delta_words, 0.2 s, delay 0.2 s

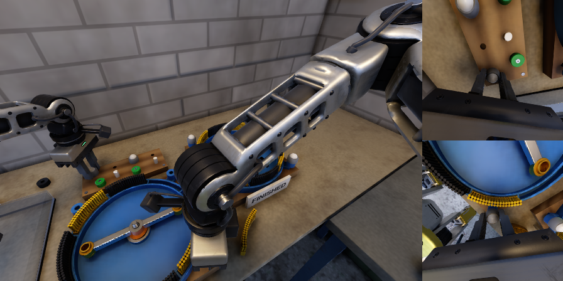R -5 371 138, 0 100 0, -6 0 100, 28. L -359 409 365, 0 100 0, -3 0 -100, 28. Base. Camera 447, 0 62 78, 100 0 0

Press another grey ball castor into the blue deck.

R right 1 down 19 near 1 tipaway 0 close 28 L down 1 away 1 tipaway 0 close 28 B500500500
